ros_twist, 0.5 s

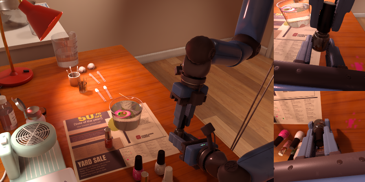R 442 -77 849, 20 8 -98, -98 -2 -20, 21. L 453 -72 796, 6 -97 -23, -98 -1 -21, 32. Camera 827 424 1362, -36 -76 -55, -91 42 0

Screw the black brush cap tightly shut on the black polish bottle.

right_twist: {linear: {x: 0.000, y: 0.001, z: -0.001}, angular: {x: 0.40, y: 0.15, z: -2.01}}
right_gripper: {position: 0.015}
left_twist: {linear: {x: 0.000, y: 0.001, z: 0.001}, angular: {x: 0.00, y: 0.00, z: 0.00}}
left_gripper: {position: 0.021}
